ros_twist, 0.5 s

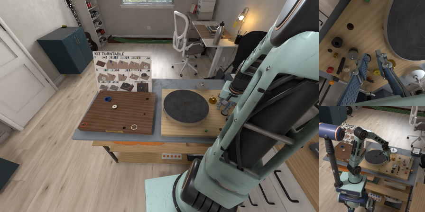R 388 -283 137, 22 -16 -96, 62 78 1, 24. Base. Camera -2 124 640, 66 -9 -74, -14 -99 0

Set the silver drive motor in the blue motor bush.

twist: {linear: {x: -0.036, y: -0.135, z: -0.036}, angular: {x: 0.00, y: 0.03, z: -0.25}}
gripper: {position: 0.024}
cmd_vel: {linear: {x: 0.000, y: 0.000}, angular: {z: 0.000}}
